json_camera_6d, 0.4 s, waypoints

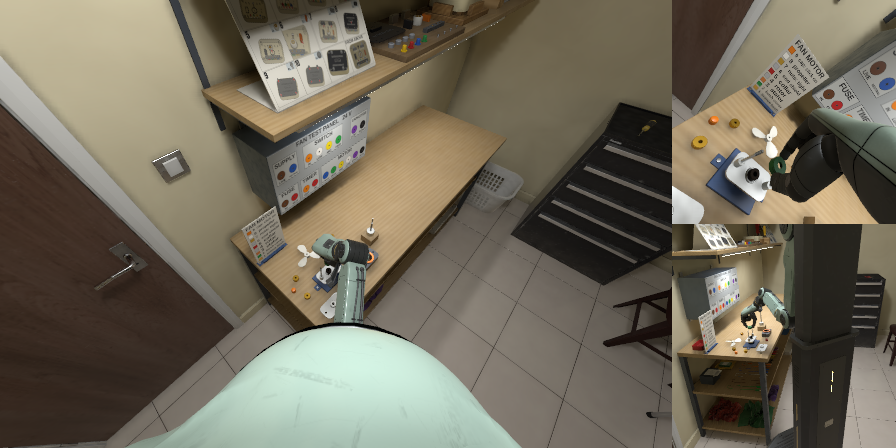R -29 133 955, 11 46 88, -74 -55 38, 12, tips 20 34 148, 20 78 150, 8 52 80, -13 49 71. Base. Head 5 52. Camera 978, 0 -62 -79
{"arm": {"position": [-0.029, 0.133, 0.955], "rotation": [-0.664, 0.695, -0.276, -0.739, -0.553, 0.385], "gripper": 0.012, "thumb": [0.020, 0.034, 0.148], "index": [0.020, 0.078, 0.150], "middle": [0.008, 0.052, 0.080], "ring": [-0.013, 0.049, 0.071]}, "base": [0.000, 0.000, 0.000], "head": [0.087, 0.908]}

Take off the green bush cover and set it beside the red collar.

{"arm": {"position": [0.014, 0.157, 0.943], "rotation": [-0.664, 0.693, -0.279, -0.739, -0.552, 0.387], "gripper": 0.000, "thumb": [0.021, 0.043, 0.146], "index": [0.022, 0.069, 0.148], "middle": [0.008, 0.054, 0.076], "ring": [-0.013, 0.051, 0.068]}, "base": [0.000, 0.000, 0.000], "head": [0.089, 0.908]}
